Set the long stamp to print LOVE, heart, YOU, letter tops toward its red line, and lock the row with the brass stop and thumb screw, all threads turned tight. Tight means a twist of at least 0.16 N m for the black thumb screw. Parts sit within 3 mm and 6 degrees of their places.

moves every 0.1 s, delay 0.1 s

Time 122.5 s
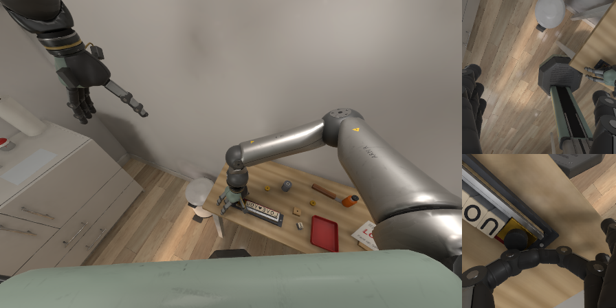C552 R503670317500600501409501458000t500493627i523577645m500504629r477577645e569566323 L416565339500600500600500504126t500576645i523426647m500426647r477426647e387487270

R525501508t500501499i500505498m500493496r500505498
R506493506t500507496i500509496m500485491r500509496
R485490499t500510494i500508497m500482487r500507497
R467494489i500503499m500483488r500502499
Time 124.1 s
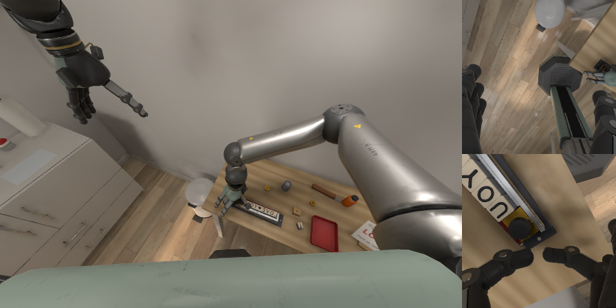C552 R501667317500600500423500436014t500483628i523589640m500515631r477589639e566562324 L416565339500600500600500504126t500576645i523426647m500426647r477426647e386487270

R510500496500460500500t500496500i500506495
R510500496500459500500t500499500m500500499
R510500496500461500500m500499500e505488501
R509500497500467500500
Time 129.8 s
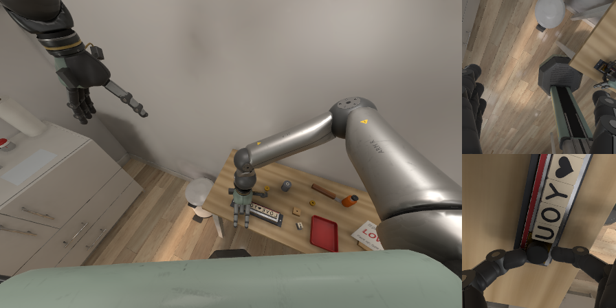C552 R508671314500600500493500400024t500478629i523600631m500520631r477601631e569559324 L416565339500600500600500504126t500576645i523426647m500426647r477426647e386487270

R501500498500502500500t500499499m500499499
R501500498500512500500t500504496i500501499m500491494r500500499
R501500499500524500500t500512494i500498502m500483489r500497502
R501499499500528500500t500516492i500494505m500478486r500494505
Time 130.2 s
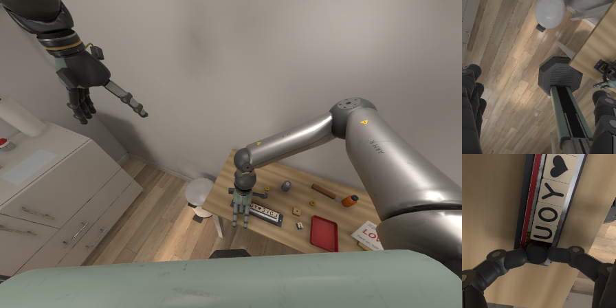C552 R508671314500600500484500401020t500478629i523600631m500516630r477601631e569560324 L416565339500600500600500504126t500576645i523426647m500426647r477426647e386487270

R501499499500529500500i500493506r500494505
R501499499501530500500t500516492i500493506m500478487r500495503
R502500498501528500500i500494504r500496503e503504499
R503500498500517500500i500496503
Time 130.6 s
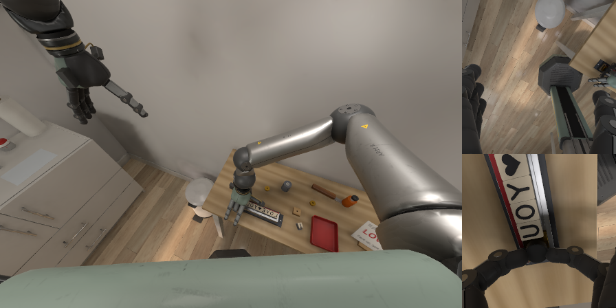C552 R507671315500600500444500417017t500480629i523594637m500515630r477592638e571563323 L416565339500600500600500504126t500576645i523426647m500426647r477426647e386487269

R503500497500506500500r500495503
Rt500515491m500478486r500498501
hold
Rt500512493i500499500m500483490r500499500
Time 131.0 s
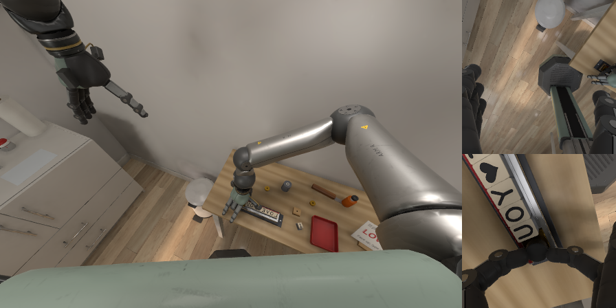C552 R507671315500600500432500427017t500480629i523589640m500515630r477587641e571563323 L416565339500600500600500504126t500576645i523426647m500426647r477426647e386487269

Rt500504498i500499500m500493497r500500501
Rt500499500m500500501
Rm500501500r500501500
Rt500499500i500501500
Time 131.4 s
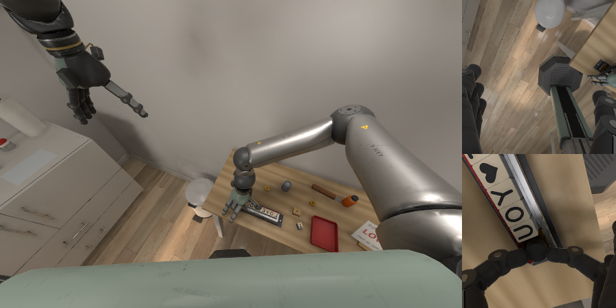C552 R507671315500600500432500427018t500479629i523588640m500515631r477588641e571563323 L416565339500600500600500504126t500576645i523426647m500426647r477426647e386487269

Rt500499500m500501500
Rt500497500m500503500
Rt500493500i500504497m500508500r500504497
Ri500507495m500508500r500508494
